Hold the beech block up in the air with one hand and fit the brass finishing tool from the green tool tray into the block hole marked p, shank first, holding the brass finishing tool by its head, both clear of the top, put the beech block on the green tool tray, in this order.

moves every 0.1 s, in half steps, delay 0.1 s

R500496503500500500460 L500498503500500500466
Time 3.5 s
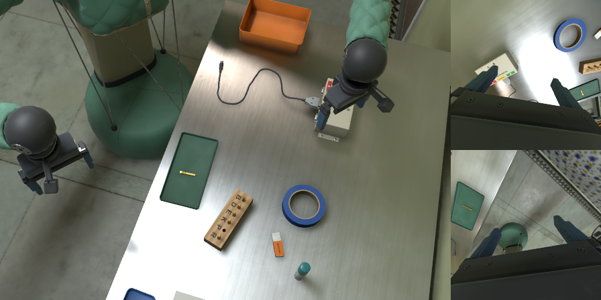C563 R415745357500600500415500447110e296708397 L574750402500600500415500447110e594711526

R503500508500506500460 L489500498497504500500
R515506511503516500460 L479504488496510498500
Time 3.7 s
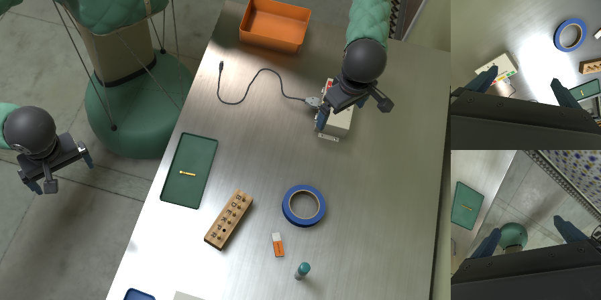C563 R415745358500600500414500449092e296708398 L573750401500600500415500448096e594711526

R531512515505524504460 L465510476492518496500
R538514515508532504460 L450516465489526495500
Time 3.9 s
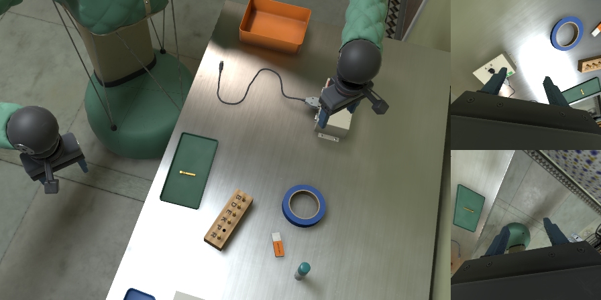C563 R418747359499600502410500456060e299708396 L570751399502600497412500453076e593712524

R540516518507536503464 L437520457486532495500e484514457
R538518519507536503500 L430520454484534494500e483514456
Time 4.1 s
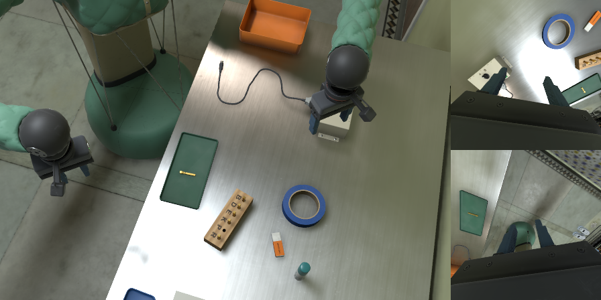C563 R422749360498600505405500468024e302707394 L564754394503600493407500463076e592713521

R537518520507536503500 L425520453482536496500e483518456
R537518520508538501500 L425522453482536496500e483524456
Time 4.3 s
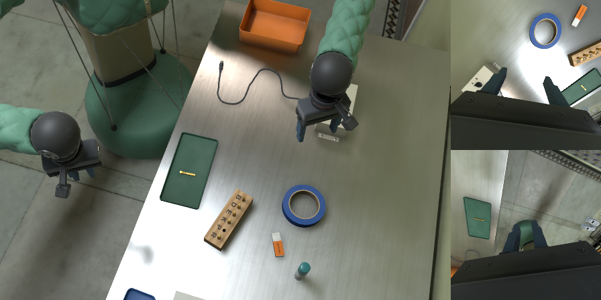C563 R426751362498600508402500481024e305707393 L556756389503599486403500476076e591714517

R537516520507538500500 L429526453483536497500e482528454
R538518519507536500500 L425526450482536498500e481530452
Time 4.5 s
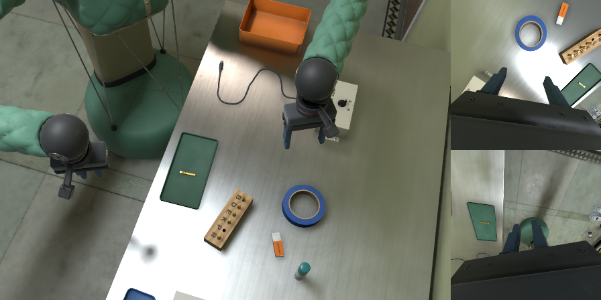C563 R430753364499599511400500494024e308707391 L548759384503598480401500488076e589716514

R538518519509536499500 L428526451483536500500
R540518521509538499500e537500483 L426528452483536500500
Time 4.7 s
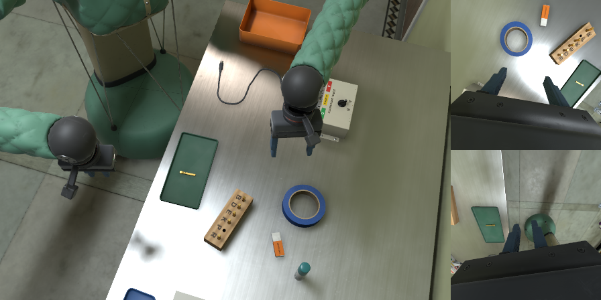C563 R434756365501599514400500507024e311707390 L540762378500597474400500501076e588718510

R537518520509538499500e529500486 L427530454482536503500
R540516521508536497500 L426528452481536504500
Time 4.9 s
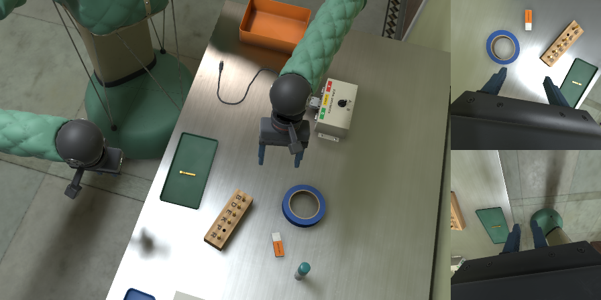C563 R437758367503599517402500521024e313706389 L533765373496595469401500514076e586721506

R538518519508536497500 L429532453482536506500
R538518519508536497500 L430536454484536504500
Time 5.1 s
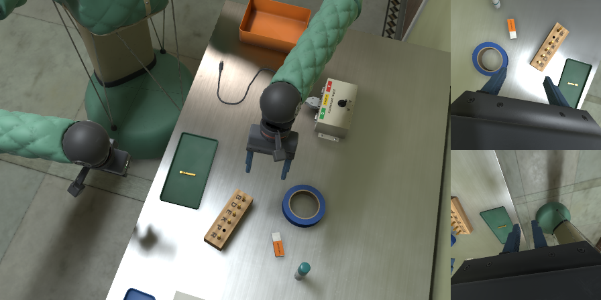C563 R441760369507598519406500533024e314707388 L525769368490593464404500527076e584726502

R538518519508538497500 L434538456485536506500e475550459
R538518519506538495500 L442540460485532506500
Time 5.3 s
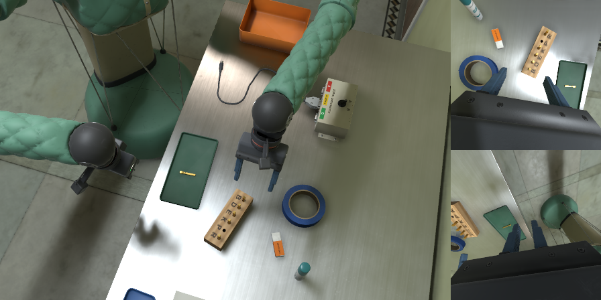C563 R445762371510597521411499546024e316707387 L518773363483591461408500539076e582730499

R538518522506538495500e520506490 L453538469486528508500
R538518522505536494500e520504490 L466534480489520505500
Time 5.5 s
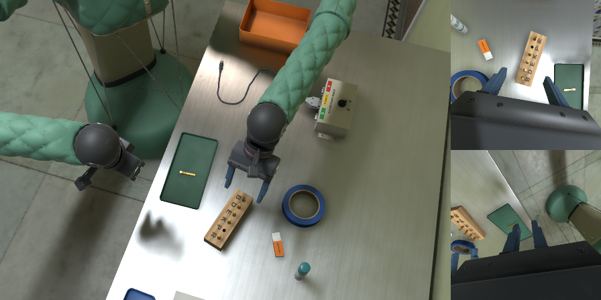C563 R449765372514597521418499557024e317708387 L513777359477588459413500549076e581735496

R540516521505536494500e520506490 L480528490494512505500
R538518519507538493500e520510490 L489522495497506502500
